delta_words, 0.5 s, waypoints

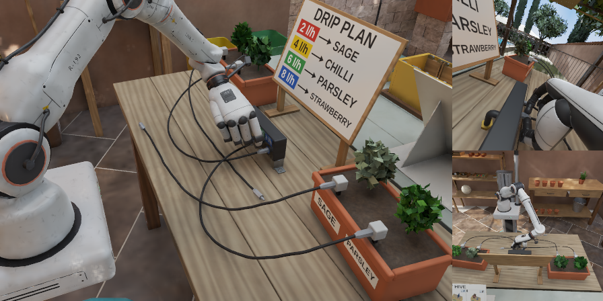R 76 640 891, 31 94 -12, 28 -21 -94, 0, tips 23 51 154, 29 79 157, 9 64 89, -14 61 80, -31 59 73. Base. Camera 683, 0 59 81, 100 0 0

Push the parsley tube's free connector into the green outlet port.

R away 1 tipaway 0 open 10t500492500i496511499m500499505r500500503l500500503 B500500500
